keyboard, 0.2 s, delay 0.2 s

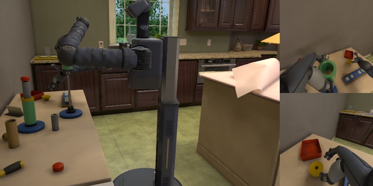R -689 450 1690, -46 85 -25, -48 0 88, 49, tips 15 15 124, 24 78 126, 7 79 125, -10 40 66, -22 39 59. L -446 131 1372, -13 85 51, 97 0 25, 54, tips 15 -12 124, 24 -81 125, 6 -81 125, -11 -43 55, -22 -42 51. Base. Camera 546, 0 27 96, 100 -2 0

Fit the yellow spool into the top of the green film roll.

R> a2 f4 s1 z24 thumb 0 -1 0 index 0 2 0 middle 0 2 0 L> d2 f15 x15
